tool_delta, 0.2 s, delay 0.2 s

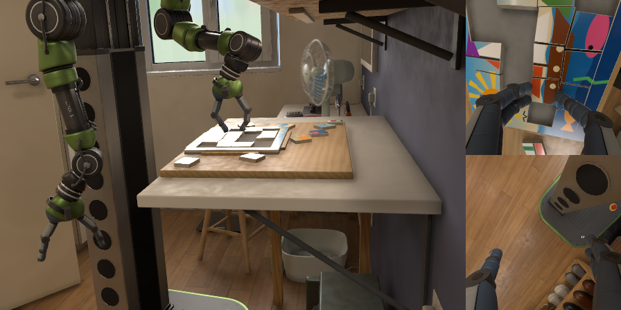R -441 497 1069, -4 99 12, 88 -3 47, 126, tips 0 -75 146, 12 74 147, -12 74 147. L -10 251 1329, 11 99 -1, -98 11 17, 35, tips 0 27 145, 12 -25 146, -12 -25 147. Base. Camera 1166, -1 25 97, 100 5 0

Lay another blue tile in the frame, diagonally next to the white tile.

R500500500500500500500i500500500m500500500 L497495493501501501502t500501500i500499500m500499500 B500500500
